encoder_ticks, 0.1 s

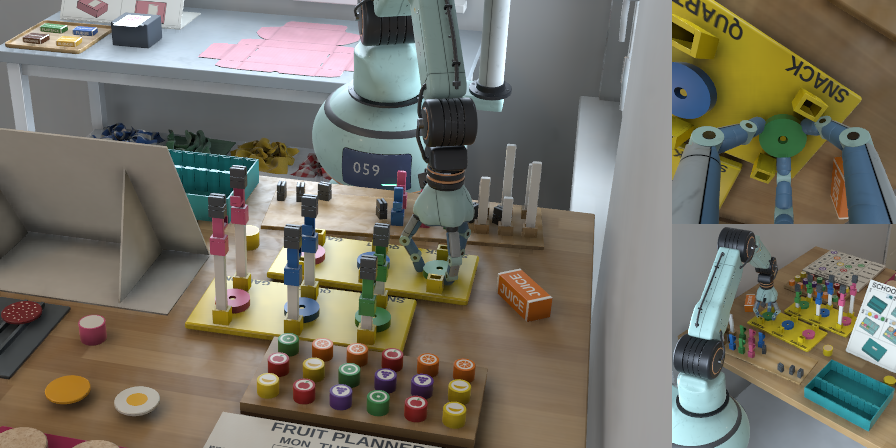R joints -19 43 85 -3 45 -68, 532 193 28, 1 1 -100, 3 100 1, 47, tips 0 -32 146, 26 15 146, -29 16 146. Torso joints 291. Base. Camera 1990 338 862, -87 -19 -46, -22 98 1
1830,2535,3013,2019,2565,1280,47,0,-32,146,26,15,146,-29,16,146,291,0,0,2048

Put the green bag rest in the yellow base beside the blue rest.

1830,2536,3013,2020,2564,1279,48,0,-34,146,28,16,146,-31,17,146,291,0,0,2048
